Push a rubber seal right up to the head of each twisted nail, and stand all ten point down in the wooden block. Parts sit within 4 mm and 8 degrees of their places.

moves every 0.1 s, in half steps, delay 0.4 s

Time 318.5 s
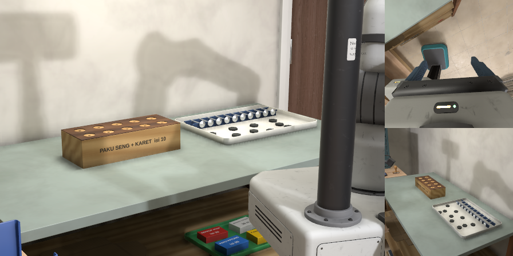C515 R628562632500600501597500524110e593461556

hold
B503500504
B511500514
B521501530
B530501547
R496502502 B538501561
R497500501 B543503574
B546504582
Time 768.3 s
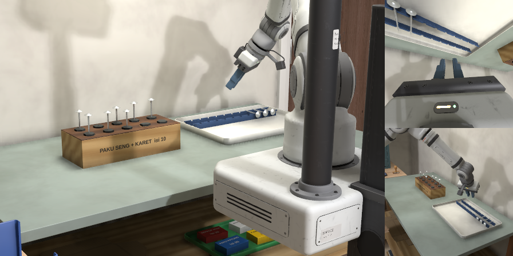C515 R530595736448581527454500411018e562494644

R537520534509536506500
R533526531507534506500
R530538528505524505500
R526550521503514503500
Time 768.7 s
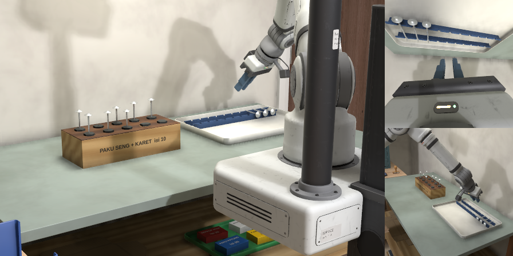C515 R539598744452576545432500427018e565496645

R517548515504508501500
R507538506
R502522500500500500500
hold
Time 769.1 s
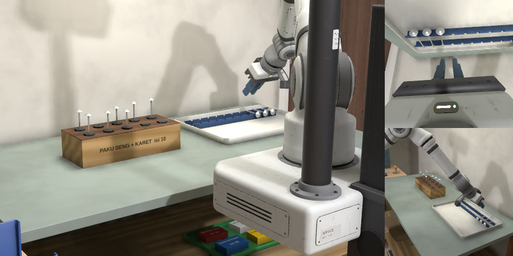C515 R545605750460572557418500442018e566501649

hold
hold
hold
R498516500
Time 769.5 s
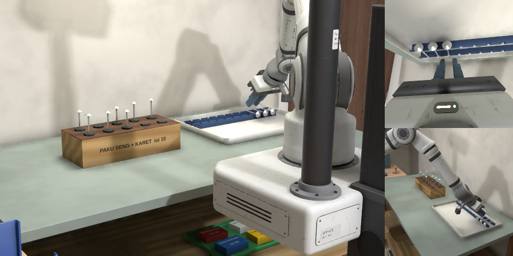C515 R547612752461571559417500444018e567505651

R498532500
R498534501
R500524502
R500514500
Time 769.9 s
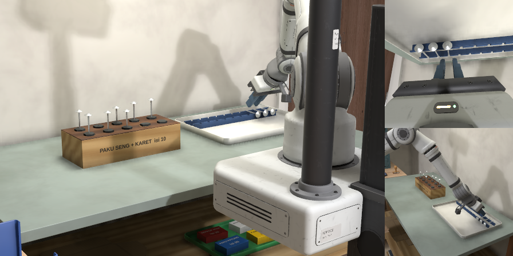C515 R547613752461571559417500444018e567505652

R500508498
hold
R500500500
hold
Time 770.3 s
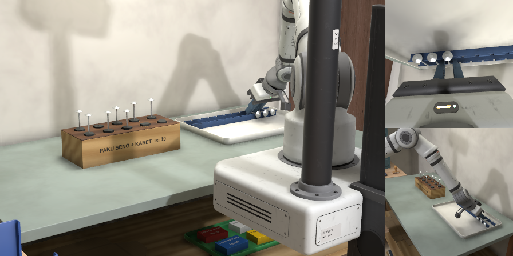C515 R547619752461571558417500444018e567509654

R500500500500500502482
hold
hold
hold
hold
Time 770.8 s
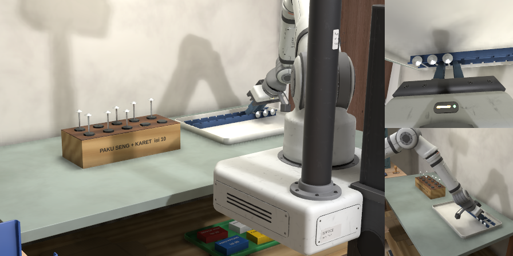C515 R547619752460571558417500444017e567509654

hold
hold
hold
R500484500
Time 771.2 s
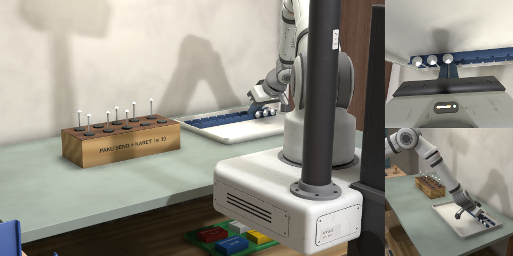C515 R547619752460571558417499444002e567509654

R500468500500496498500
R499454498496484493500
R497450495490474489500
R500446494487470486500
R500446492485468486500
R502444492485466486500
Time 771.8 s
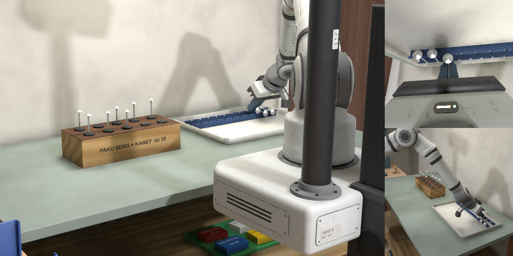C515 R547613752459572556420501440002e567506652

R502446492487466484500
R500446492487468484500
R499446489489468485500
R494448484492468483500
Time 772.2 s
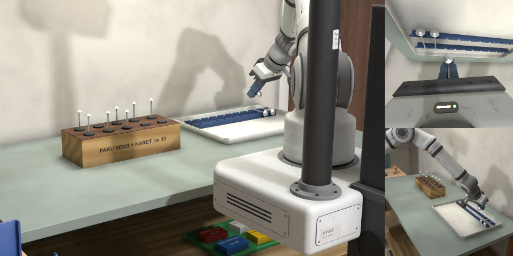C515 R546601750456581538436501423002e568503650

R489450479492468482500
R481456470494466482500
R476464465494466482500
R471474458494468482500
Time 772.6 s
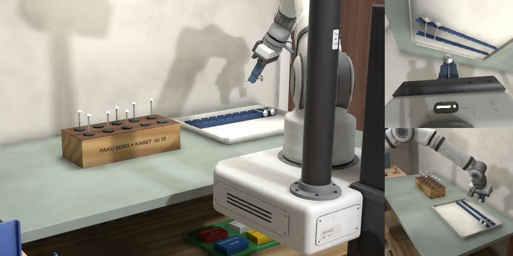C515 R546590748459589521457501410002e566502650

R470484453494468482500
R469492453497468481500
R468496455499468481500
R466498454501468482500
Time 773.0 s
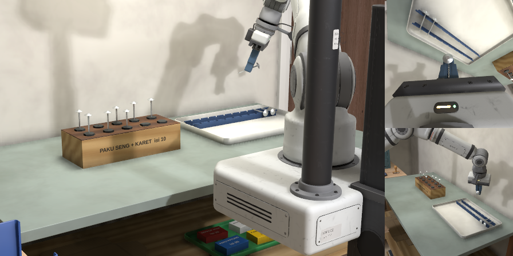C515 R541582741468595508480502402002e561498647

R466500454501468482500
R468500455503468480500
R468500455503466480500
R468500455502466482500
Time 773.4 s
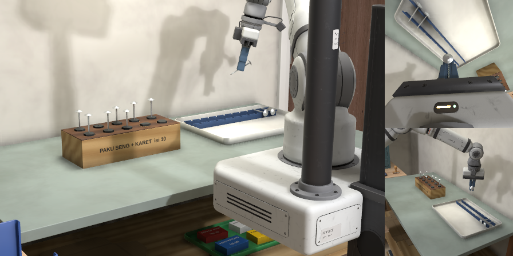C515 R534581731481598501505502400002e555493643

R468500457502468482500
R467500459506468483500
R467498459508468484500
R468498457510468484500
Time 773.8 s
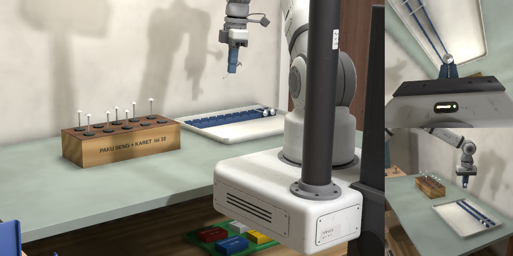C515 R527581721496600500530501404002e548488636

R467498459510468484500
R465498460510468484500
R465500460510468484500
R467498459512468486500
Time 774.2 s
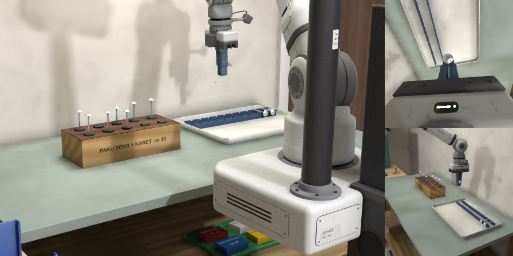C515 R520581712508599506552501414002e542482629

R467498461514468487500
R465498460515468489500
R462498462515468489500
R462498462515468489500
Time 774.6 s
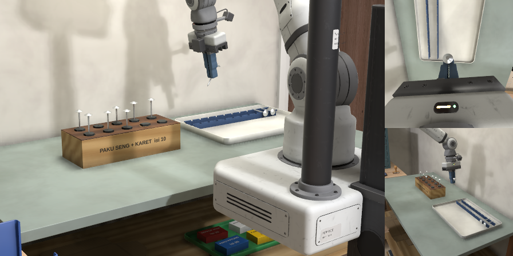C515 R512581703516597518571501430002e537477620

R462498462517468492500
R462496462517468492500
R463496460517468492500
R460498461516468494500
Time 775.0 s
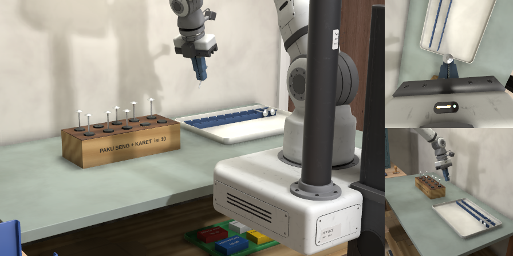C515 R504581695519593533586501449002e534473611

R460498461517468496500
R460496461519468499500
R460496461519468499500
R458498461519468499500
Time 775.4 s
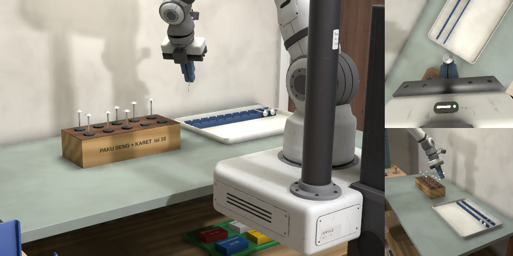C515 R495580686514586548596501471002e533469603

R458500461519468499500
R458502461518468501500
R462510464516470500500
R473540475510480500500
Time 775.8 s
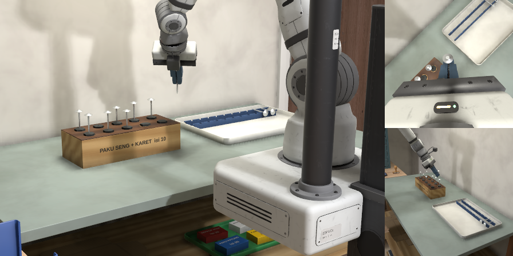C515 R487580678502578562600502495002e532467596

R486568488
R495568497
R498548500
R500522498
